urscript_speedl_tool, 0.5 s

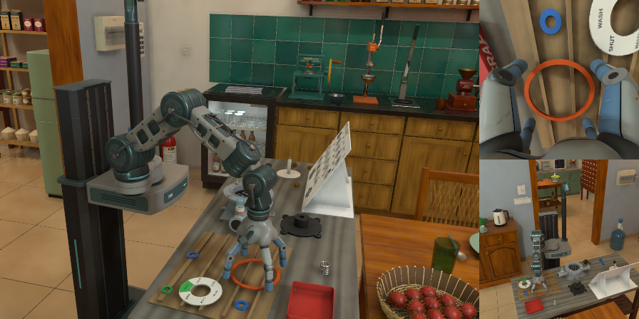R 65 666 974, 0 100 1, -36 0 93, 152, tips 0 -86 158, 85 0 157, 0 85 157, -85 0 158. Base. Camera 705, 1 34 94, 100 -3 0

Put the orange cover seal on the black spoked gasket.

speedl(in_tool([-0.001, 0.001, 0.014, 0.01, 0.01, 0.00]), a=5)
rq_move(18)
set_thumb([0.000, 0.012, 0.000])
set_index([-0.013, 0.000, -0.001])
set_middle([0.000, -0.012, 0.000])
set_ring([0.012, 0.000, 0.000])
set_base([0.000, 0.000, 0.000])
